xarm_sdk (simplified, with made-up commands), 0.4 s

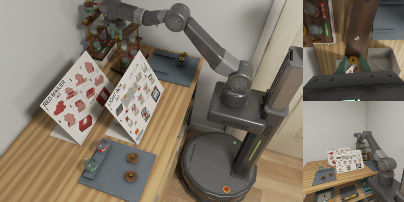R 774 -65 276, 0 0 -100, -100 -7 0, 35. Base. Camera 162 1042 1165, 22 -61 -76, -94 -34 0
arm.set_servo_cartesian([774.1, -65.3, 276.4, 179.8, 0.2, -85.7])
arm.set_gripper_position(272)
base.move(0.0, 0.0, 0.0)

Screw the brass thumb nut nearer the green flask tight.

arm.set_servo_cartesian([774.3, -65.0, 276.2, 179.9, 0.0, -32.6])
